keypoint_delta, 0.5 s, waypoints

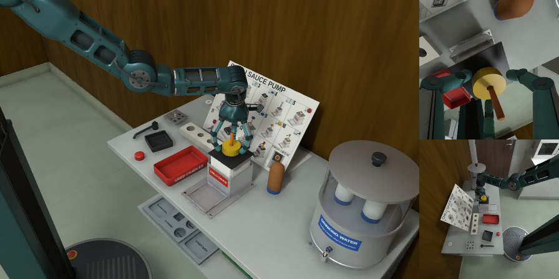R 74 732 887, -5 96 -27, -17 -27 -95, 70, tips 0 -44 152, 37 22 152, -38 22 153. Base. Camera 907, 0 62 78, 100 -1 0

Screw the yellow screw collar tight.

R467500485475502493657499562t500500500i500500500m500500500 B500500500
